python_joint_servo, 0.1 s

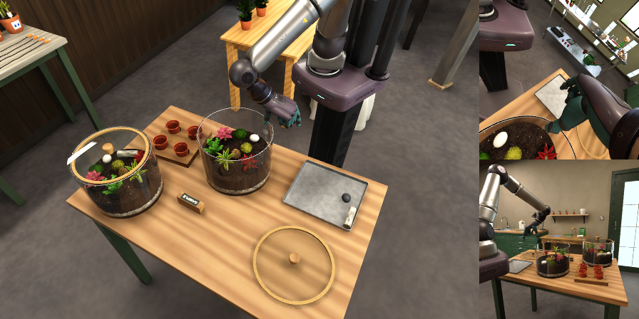R joints -39 34 -38 96 -139 -93 37, 397 143 253, -11 -10 -99, -70 71 1, 60, tips 15 -4 124, 15 97 126, 6 44 74, -10 40 66, -22 39 60. Torso joints 785. Base. Camera 924 678 930, -36 -55 -75, -81 59 -4
arm.servo_j([-0.687, 0.596, -0.661, 1.673, -2.427, -1.619, 0.649])
arm.gripper.move(0.060)
arm.move_thumb(0.015, -0.004, 0.124)
arm.move_index(0.015, 0.097, 0.126)
arm.move_middle(0.006, 0.044, 0.074)
arm.move_ring(-0.010, 0.040, 0.066)
arm.move_little(-0.022, 0.039, 0.060)
torso.move(0.785)
base.move(0.000, 0.000, 0.000)

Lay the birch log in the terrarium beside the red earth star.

arm.servo_j([-0.778, 0.644, -0.583, 1.629, -2.430, -1.582, 0.612])
arm.move_thumb(0.015, -0.004, 0.125)
arm.move_index(0.015, 0.098, 0.126)
arm.move_ring(-0.010, 0.040, 0.065)
arm.move_little(-0.021, 0.039, 0.059)
